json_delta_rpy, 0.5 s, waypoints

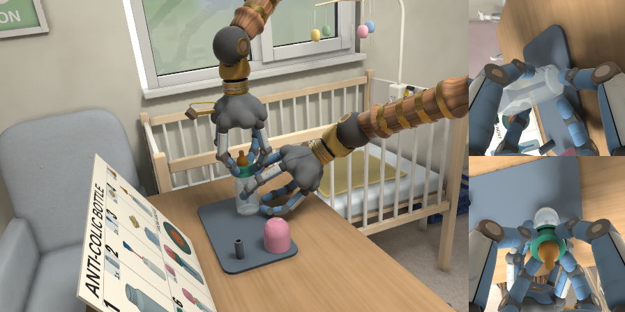R 699 -569 142, 0 -3 -100, -94 -35 1, 44, tips 0 -31 177, 34 -5 179, 9 32 177, -30 6 177. L 671 -554 50, 65 -50 -57, -75 -31 -58, 68, tips 0 35 179, 41 4 184, -2 -53 187, -35 0 179. Camera 1083 145 497, -42 -83 -38, -86 49 -12

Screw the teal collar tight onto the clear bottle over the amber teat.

{"right": {"position": {"x": 0.0, "y": -1.7, "z": -10.4}, "rotation": {"roll": 0.6, "pitch": -0.2, "yaw": -3.4}, "grip": 0.15, "thumb": {"thumb_x": 0.0, "thumb_y": 28.1, "thumb_z": -15.7}, "index": {"index_x": -43.5, "index_y": 4.2, "index_z": -26.7}, "middle": {"middle_x": -8.3, "middle_y": -38.2, "middle_z": -24.1}, "ring": {"ring_x": 38.0, "ring_y": -6.2, "ring_z": -24.6}}, "left": {"position": {"x": 0.8, "y": 0.1, "z": -1.9}, "rotation": {"roll": 0.3, "pitch": 0.1, "yaw": 0.2}, "grip": 0.27, "thumb": {"thumb_x": 0.0, "thumb_y": 0.1, "thumb_z": 0.8}, "index": {"index_x": -6.4, "index_y": -6.1, "index_z": -1.4}, "middle": {"middle_x": 4.5, "middle_y": 14.4, "middle_z": -3.0}, "ring": {"ring_x": -0.4, "ring_y": 0.0, "ring_z": 0.0}}}
